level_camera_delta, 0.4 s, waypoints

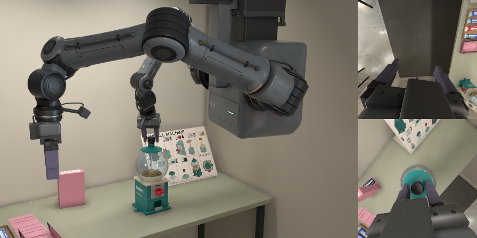R -117 533 1884, 8 92 38, 99 -4 -12, 43. L -312 371 1039, 0 100 0, -31 0 95, 94. Base. Camera 864, 0 23 97, 100 -1 0

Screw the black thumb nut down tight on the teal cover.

R500502501458482505500 L500500500 B500500500
